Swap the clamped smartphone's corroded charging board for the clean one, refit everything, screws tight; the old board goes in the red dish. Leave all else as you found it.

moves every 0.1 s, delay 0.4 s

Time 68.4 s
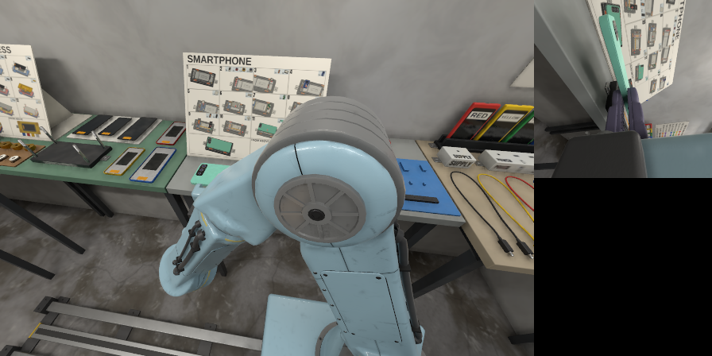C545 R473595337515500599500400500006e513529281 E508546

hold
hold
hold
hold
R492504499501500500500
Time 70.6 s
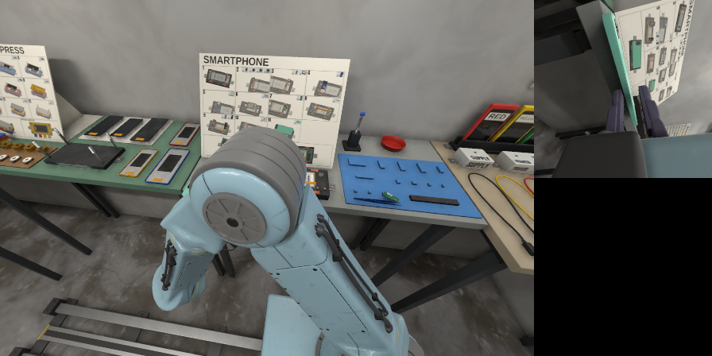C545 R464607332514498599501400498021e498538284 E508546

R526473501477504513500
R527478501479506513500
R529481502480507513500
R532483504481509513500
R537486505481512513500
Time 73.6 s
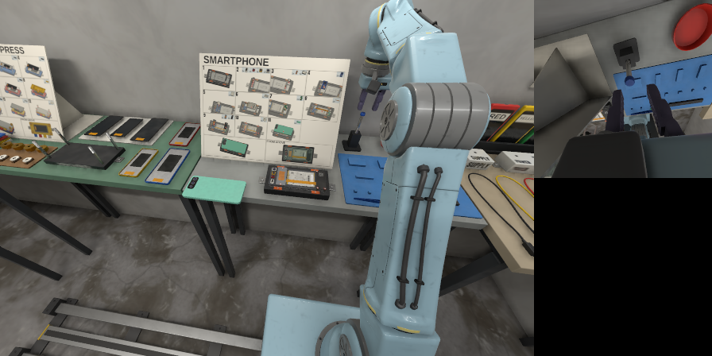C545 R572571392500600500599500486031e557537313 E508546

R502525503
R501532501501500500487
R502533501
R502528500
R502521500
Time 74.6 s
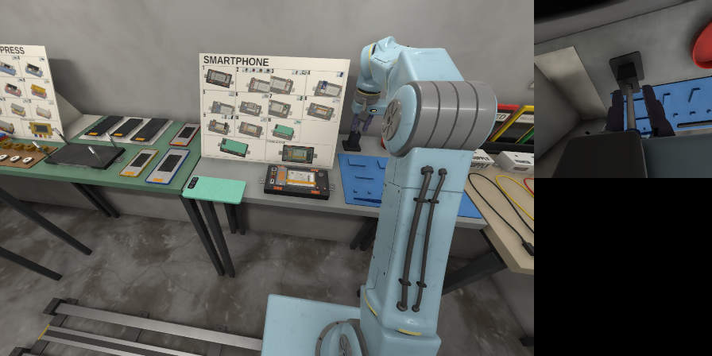C545 R573591393500600502599500486017e557536312 E508546

hold
hold
R500492500
R500481500
R500467499
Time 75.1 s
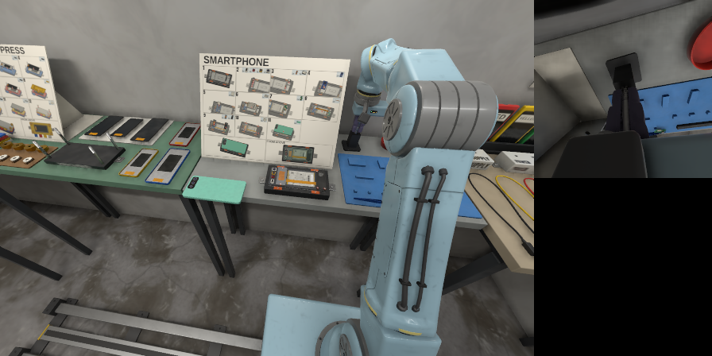C545 R574591393501600502599499486007e557536312 E508546

R499461497
R497465484
R495474468499500501500
R491484453
R486494446
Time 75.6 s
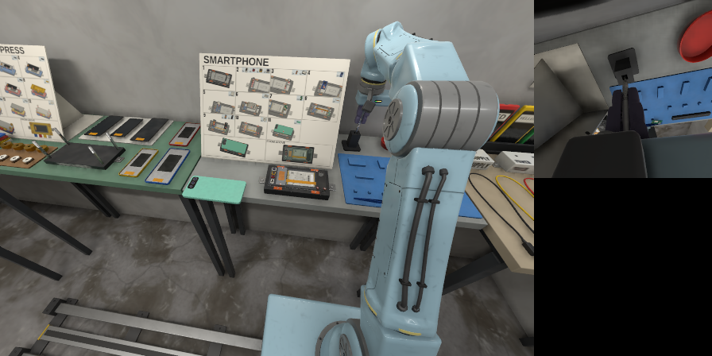C545 R573578392501600502599499486007e557536312 E508546

R477498445499500500500
R468501450
R457506458
R450508467
R446511476
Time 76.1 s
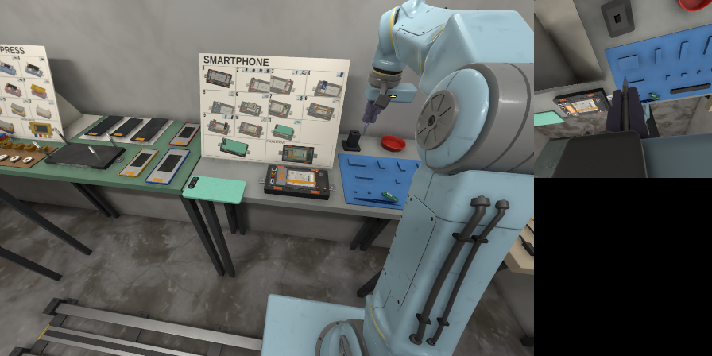C545 R567571368500600502599500486007e553523287 E508546

R443512481499500501500
R442512484
R443512485
R445512485
R451511486
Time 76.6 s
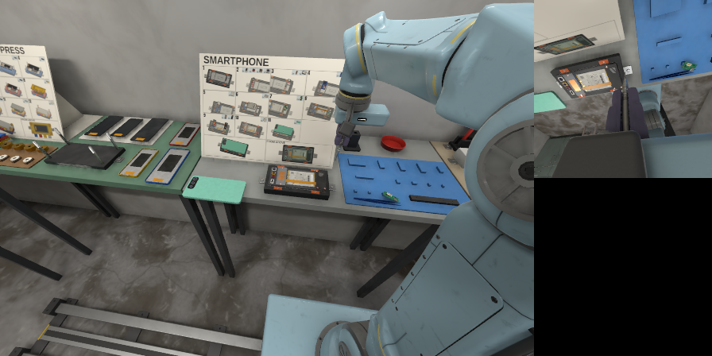C545 R540576351500600501599500485007e549519270 E508546

R462508489
R474505493
R487503496
R496501499
hold
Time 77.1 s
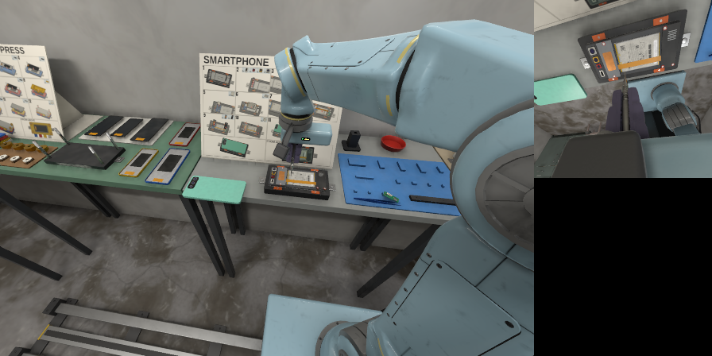C545 R514581344500600500599500485007e546519269 E508546

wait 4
R501500500
hold
hold
hold
R500503500501519499500
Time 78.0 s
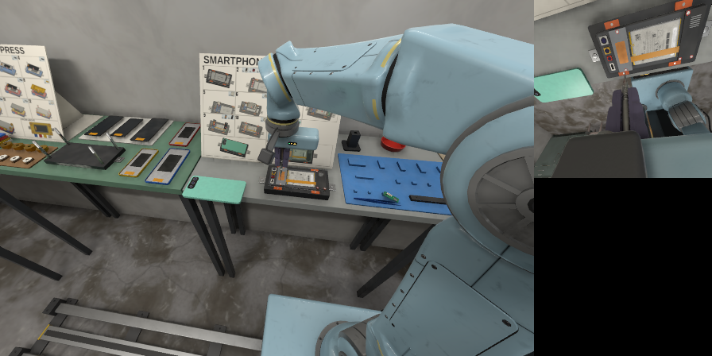C545 R509582342500600500599500485007e544519270 E508546

R500506500501540499500
R501505500501548500500
R501502502500548500500
R501501501500549500500
R501501501500549500500
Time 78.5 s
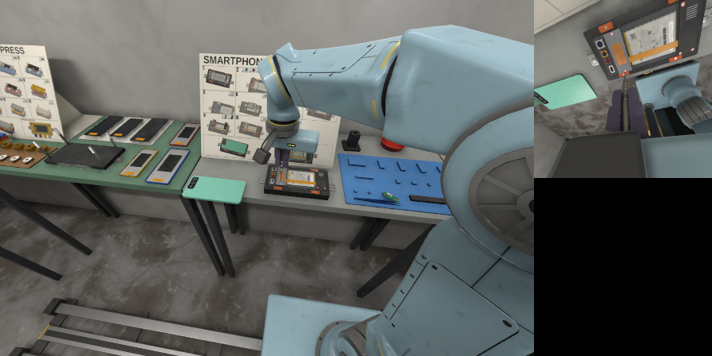C545 R509584342501600501590500457007e544519270 E508546

R502499500501549501500
R502500501501549500500
R502500501500549500500
R501500501500549500500
R502500499501550500500
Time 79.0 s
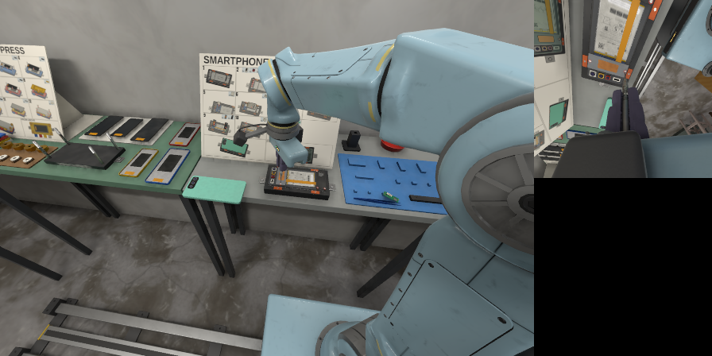C545 R510584343501600500529500404007e544519271 E508546

R501500498501549500500
R502500499500549501500
R502501500500534501500
R501503500500514500500
hold
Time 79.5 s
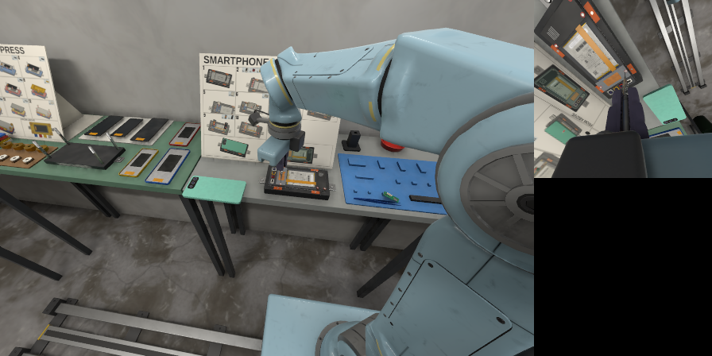C545 R511585343501600500440500420007e544519271 E508546

R500502500
R500502500500500500500
hold
hold
R500500500
R500498500
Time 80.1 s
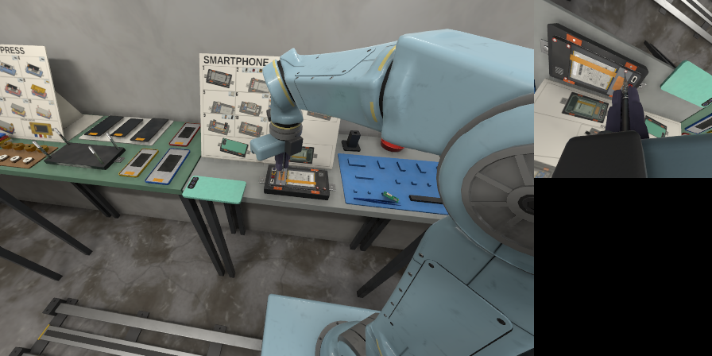C545 R511585343500600499413500450007e544519270 E508546

hold
R500499500500499500500
R499502500500495500500
R499504500500491500500
R500504500500486500500
R500505500500481500500
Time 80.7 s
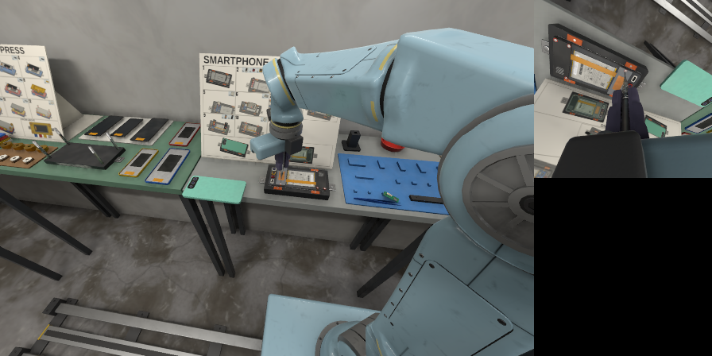C545 R511585343500600499413500450007e544519270 E508546

R500505500500468500500
R498505501499456499500
R498505501499450499500
R498505500499449499500
R498505500499449500500
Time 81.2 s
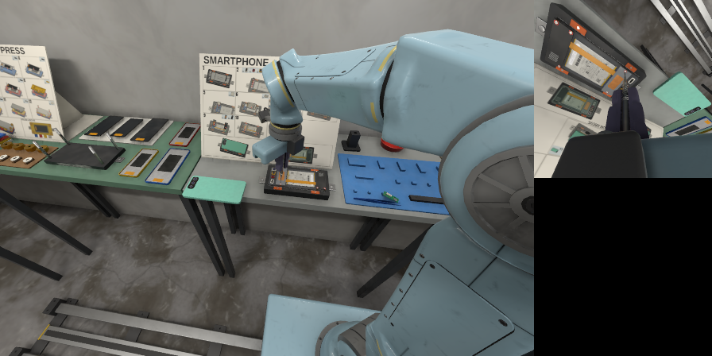C545 R511585343500600501436500423007e544519270 E508546

R499505500499449500500
R499505499499450500500
R498505498500451499500
R498505499499451499500
R500505498499451500500
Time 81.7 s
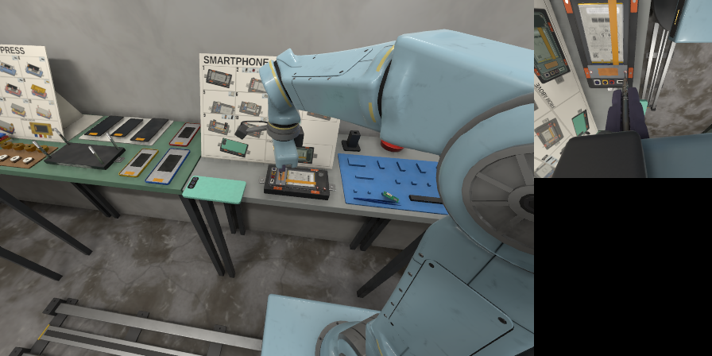C545 R510585343500600501526500403007e544519271 E508546

R500505498499451500500
R499505498499451499500
R500505498499451499500
R501505498499451500500
R501505498499451500500
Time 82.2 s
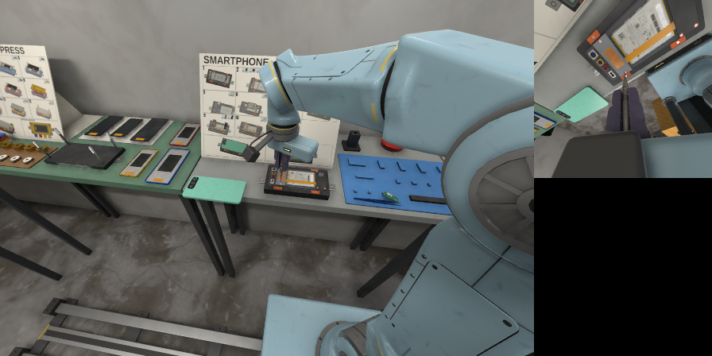C545 R509585342500600502593501462007e544519270 E508546

R501505498499451499500
R501505498499451499500
R502505498499452499500
R503505499499451500500
R503505499499452500500
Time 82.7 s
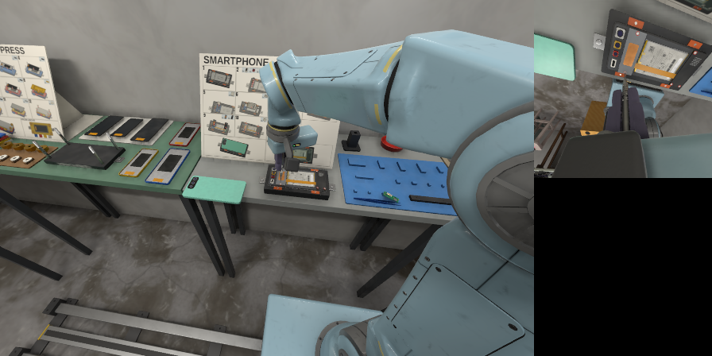C545 R509585342499600501586500551007e545519269 E508546

R502505499499452499500
R502505500499451499500
R502505500499451499500
R503505501499452500500
R503505501499451500500
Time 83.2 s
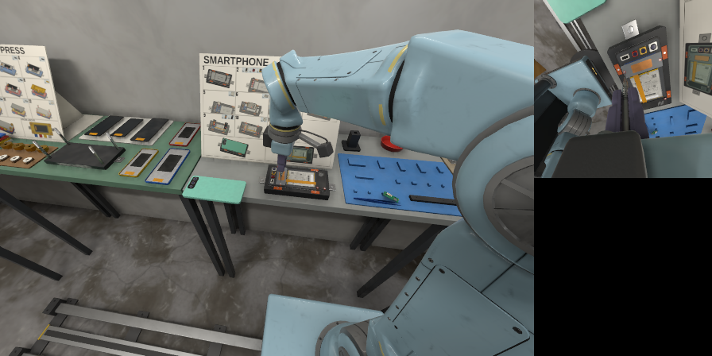C545 R510585341499600501512499599007e545519269 E508546

R502505501499451499500
R502505502499452499500
R501501501499466499500
R501496501500486500500
R501495500
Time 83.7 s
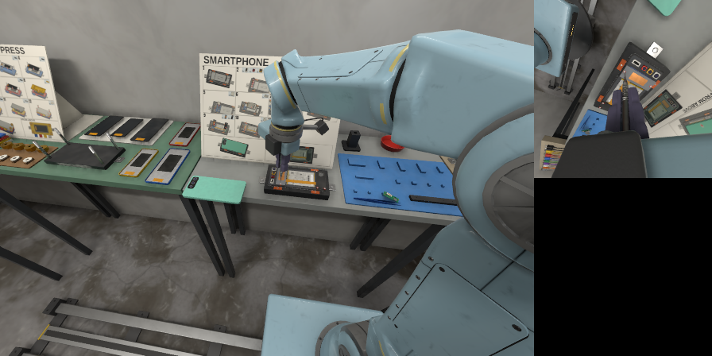C545 R511585342499600500435499576007e546519269 E508546

hold
R500499500
hold
hold
R500501499500514500500
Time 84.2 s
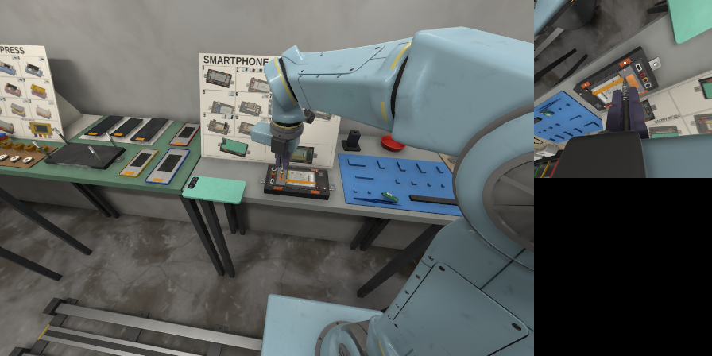C545 R511584342499600500411499545007e546519269 E508546

R499502499500534500500
R498502499500545500500
R498501499500548500500
R499500499500549500500
R499500499500548500500
R499500500500549500500
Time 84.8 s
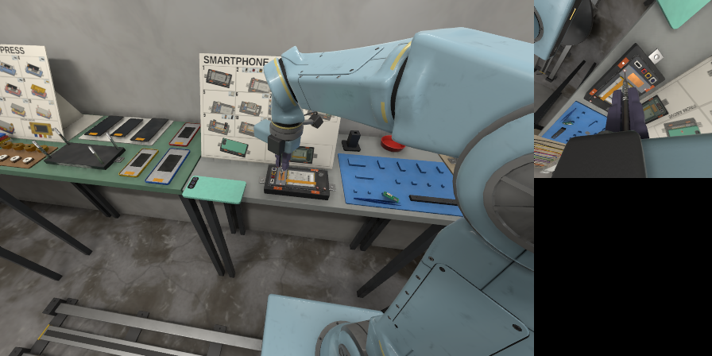C545 R511584341499600500437500578007e546519269 E508546

R498500500501549499500
R498500500500548499500
R498500500500548500500
R499501501500549500500
R499501501500549500500
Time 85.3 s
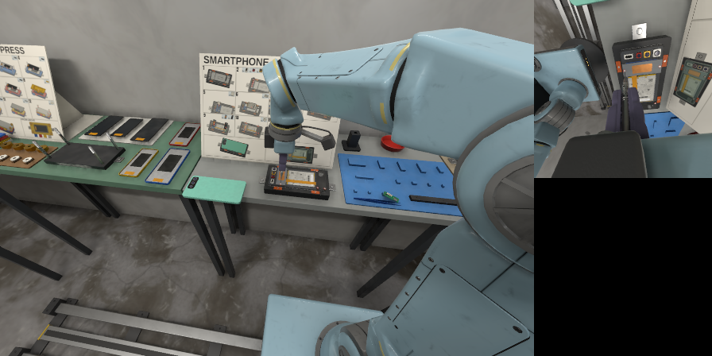C545 R510584341499600500516500599007e545519269 E508546

R499500502500548500500
R499500501501548500500
R500500501501549500500
R500500501500549500500
R499500502500549500500
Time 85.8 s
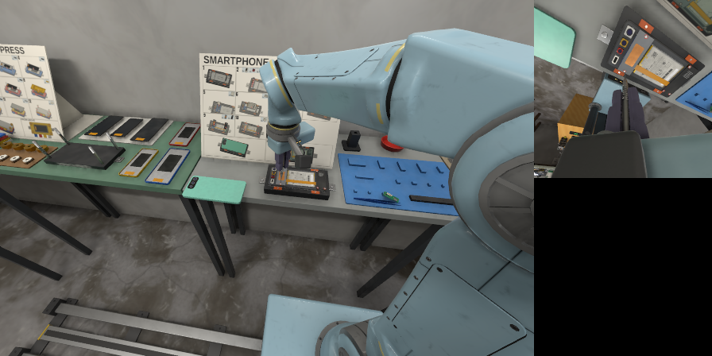C545 R509584342500600501592500539007e545519270 E508546

R500500502500548500500
R501500502500549500500
R501501501500549500500
R501501501500548500500
R501500501500549500500
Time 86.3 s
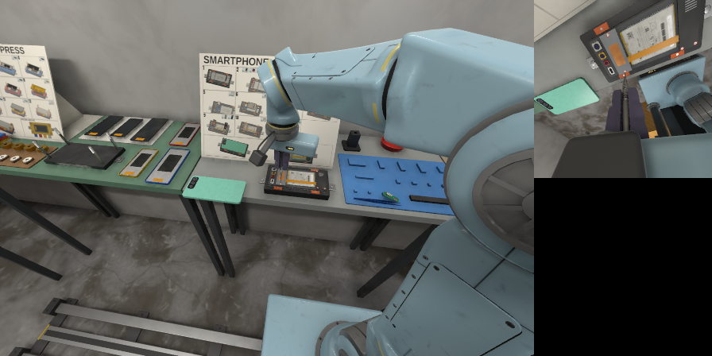C545 R509584342501600501586500449007e545519270 E508546

R501500501501549500500
R502500500501548500500
R502499499501548501500
R502500500500549501500
R501501500500539500500
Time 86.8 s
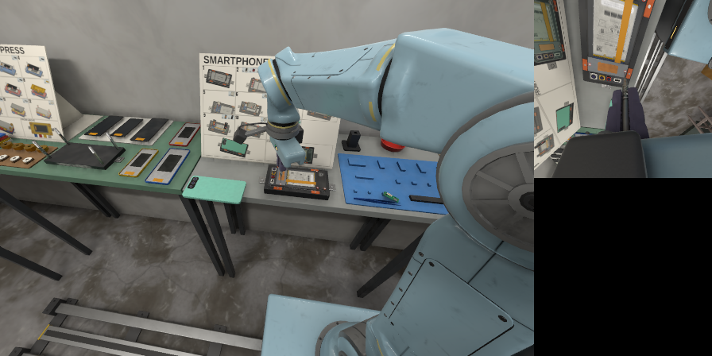C545 R510585343501600500511500401007e544519271 E508546

R501503501500515500500
R500504500500495500500
R500504500500486500500
R500505500500478500500
R499505500500465500500
